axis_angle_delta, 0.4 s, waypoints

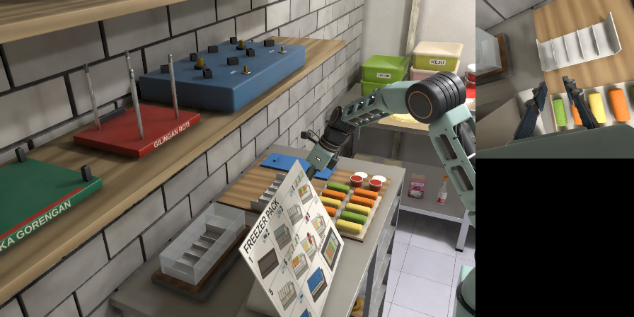R 587 -220 97, 42 14 -90, 4 -99 -14, 41. Base. Camera 168 881 825, 45 -77 -46, -87 -48 -5

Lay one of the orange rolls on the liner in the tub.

position: -6.8 -3.4 -1.2; rotation: -0.27 0.36 -0.89 1.9
base: 0.0 0.0 0.0
